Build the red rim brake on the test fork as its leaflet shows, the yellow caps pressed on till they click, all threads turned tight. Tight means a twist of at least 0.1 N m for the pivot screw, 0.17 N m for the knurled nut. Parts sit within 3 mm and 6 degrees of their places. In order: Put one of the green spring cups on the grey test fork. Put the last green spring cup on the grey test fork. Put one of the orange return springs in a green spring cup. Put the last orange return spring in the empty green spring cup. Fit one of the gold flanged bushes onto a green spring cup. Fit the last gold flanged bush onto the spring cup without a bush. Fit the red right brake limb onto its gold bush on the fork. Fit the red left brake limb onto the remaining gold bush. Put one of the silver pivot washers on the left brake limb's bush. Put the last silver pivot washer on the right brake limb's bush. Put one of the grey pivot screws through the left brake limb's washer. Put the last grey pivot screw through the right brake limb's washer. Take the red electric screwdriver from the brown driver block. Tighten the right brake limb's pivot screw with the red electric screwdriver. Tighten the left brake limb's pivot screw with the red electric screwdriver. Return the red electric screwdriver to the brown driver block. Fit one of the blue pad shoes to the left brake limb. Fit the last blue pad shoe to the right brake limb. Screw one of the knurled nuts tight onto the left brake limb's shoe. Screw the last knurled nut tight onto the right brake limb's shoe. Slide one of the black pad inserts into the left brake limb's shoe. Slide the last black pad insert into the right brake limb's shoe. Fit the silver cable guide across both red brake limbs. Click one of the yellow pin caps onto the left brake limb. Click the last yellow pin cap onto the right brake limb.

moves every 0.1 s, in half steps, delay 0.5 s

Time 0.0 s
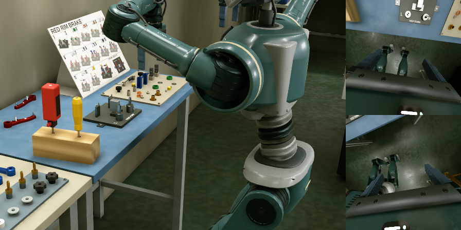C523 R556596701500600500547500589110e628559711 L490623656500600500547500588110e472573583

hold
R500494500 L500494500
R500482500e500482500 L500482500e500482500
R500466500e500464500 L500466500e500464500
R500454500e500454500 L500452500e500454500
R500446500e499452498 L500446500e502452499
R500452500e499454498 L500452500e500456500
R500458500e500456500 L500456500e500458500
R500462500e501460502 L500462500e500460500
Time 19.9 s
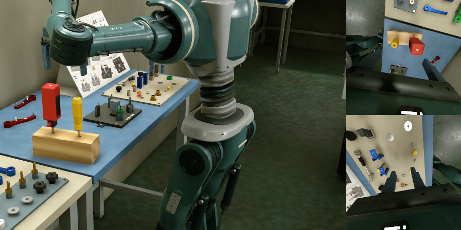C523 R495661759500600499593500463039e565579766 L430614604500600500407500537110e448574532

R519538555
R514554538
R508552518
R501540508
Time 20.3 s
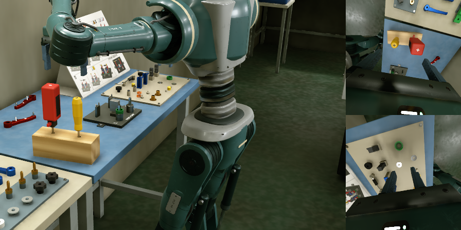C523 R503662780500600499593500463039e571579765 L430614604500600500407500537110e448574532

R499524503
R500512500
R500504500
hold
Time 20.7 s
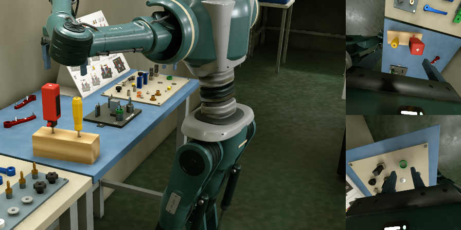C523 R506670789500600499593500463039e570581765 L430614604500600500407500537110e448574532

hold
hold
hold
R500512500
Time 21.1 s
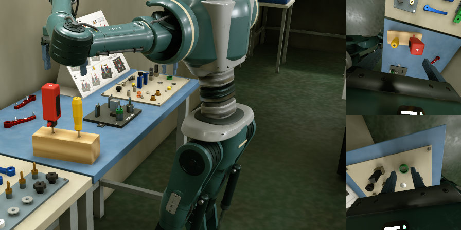C523 R506675789500600500593500463039e568583766 L430614604500600500407500537110e448574532

R502522499
R502524499
R502518499
R500510500
R501504502
hold
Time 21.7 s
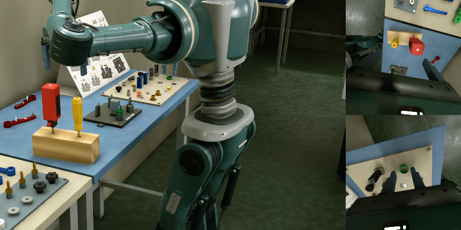C523 R507676789500600500593500463039e567584766 L430614604500600500407500537110e448574532

R500500500501500502461
hold
hold
hold
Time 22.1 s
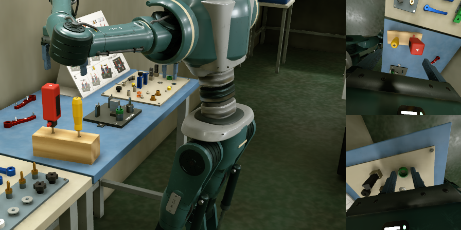C523 R507680789500600500593500463039e566585766 L430614604500600500407500537110e448574532

hold
hold
hold
hold
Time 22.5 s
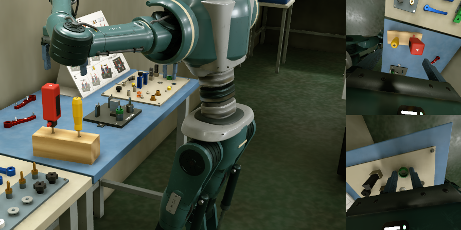C523 R507680789499600500593501463026e567585766 L430614604500600500407500537110e448574532

R500476500
R499452498
R496432491
R493428479499498498500e519474499 L500500500
R488436462
R480452443
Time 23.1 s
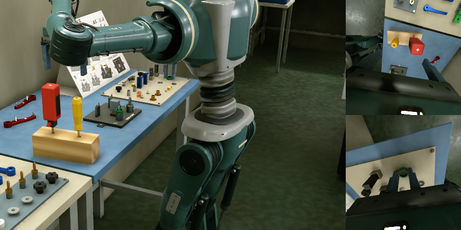C523 R507678789499600500593501463025e567584766 L430614604500600500407500537110e448574532

R475474430
R470486419
R467496407
R466500399e463494505 Le501500502
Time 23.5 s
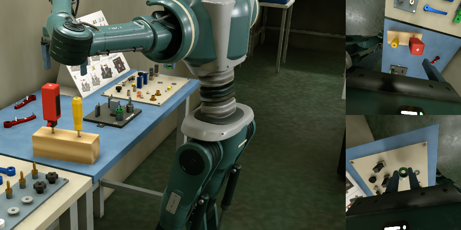C523 R506665786500600500593501464025e571581765 L430614604500600500407500537110e448574532

R464502394e452494505
R463500396e442496503
R463500396e435498501
R463500396e425498497
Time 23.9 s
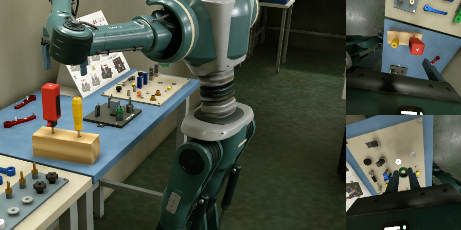C523 R500660770500600500593500464025e571579765 L430614604500600500407500537110e448573532

R465500396
R464500394
R463500396
R463500396
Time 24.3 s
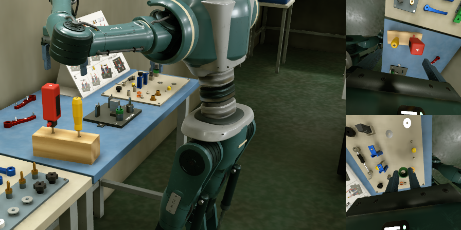C523 R492660748500600500593500464025e561578766 L430614604500600500407500537110e448574532

R463500396e404506467
R463500396e405504460
R465500402e411506453
R469500411
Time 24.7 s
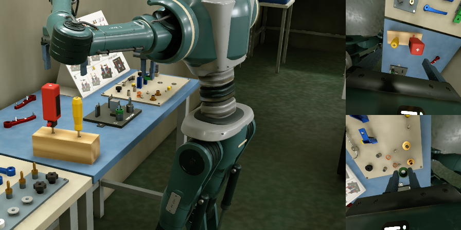C523 R482660722500600500593500464025e539578764 L430614604500600500407500537110e448573532

R475500430
R482504451
R491510473
R495514489
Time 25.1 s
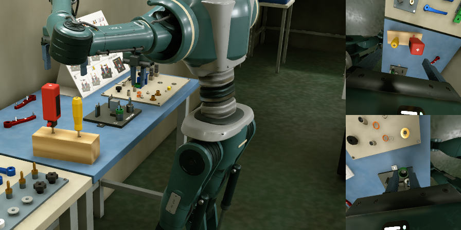C523 R475660703500600500593500464025e524579758 L430614604500600500407500537110e448573532

R498512496
R499508498499500498500
R500504500
hold
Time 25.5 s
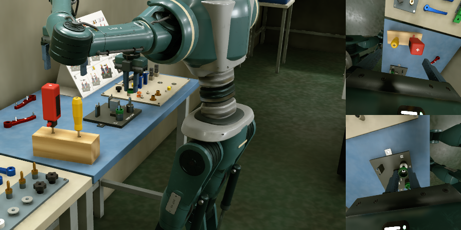C523 R470660689500600500593500464025e510581749 L430614604500600500407500537110e448574532

hold
hold
hold
R500502500
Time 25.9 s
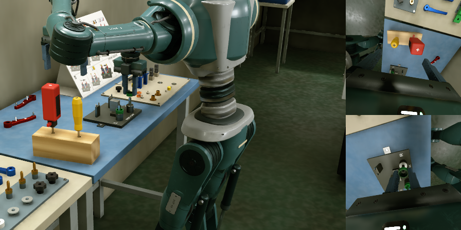C523 R470663688500600499593500464025e509583748 L430614604500600500407500537110e448574532

R500504500501500502500
R500508500
R500510500
R500510500
R500510500
R500512500
R500512500
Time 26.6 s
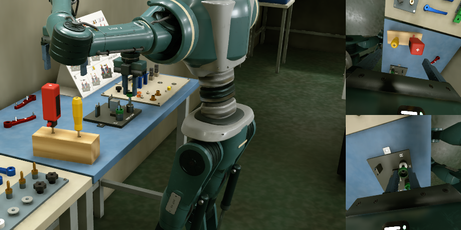C523 R470663688500600500593500464025e509583748 L430614604500600500407500537110e448574532

R500510500
R500510500
R500510500
R500510500
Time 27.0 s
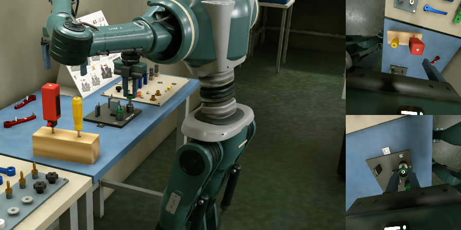C523 R470666688500600500593500464025e508585748 L430614604500600500407500537110e448574532

R500510500
R500512500
R498512501
R498510501
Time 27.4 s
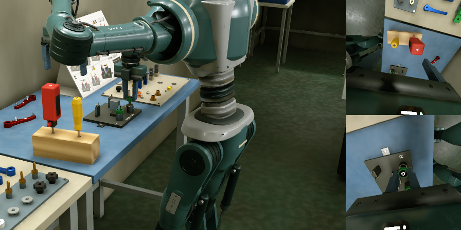C523 R470668688500600500593500464025e508586748 L430614604500600500407500537110e448574532

R500508500
hold
hold
hold
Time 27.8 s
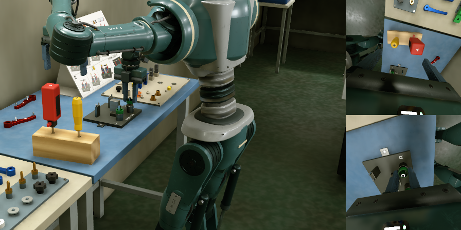C523 R470670688500600500593500464025e508588747 L430614604500600500407500537110e448574532

R500500500500500500510
hold
hold
hold
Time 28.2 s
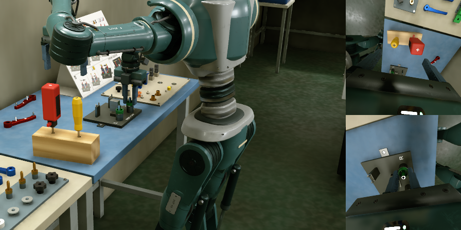C523 R470672688500600500593500464025e508588747 L430614604500600500407500537110e448574532

R500488500
R500466500
R502452504500498500500
R504454514500492500500
R504466529500480500495
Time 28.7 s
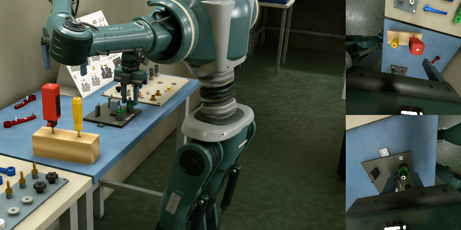C523 R470672688500600500593500464035e508588747 L430614604500600500407500537110e448574532

R506482545500468500500e530472524
R509494563500454500500e541478530
R512498586500438500500
R514500600500428500500
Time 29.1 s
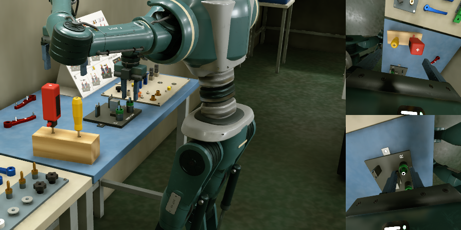C523 R470666689500600500593500464035e509585748 L430614604500600500407500537110e448574532

R514502605502424499500
R513508597502430499500
R511520582500440500500
R509536563500452500500
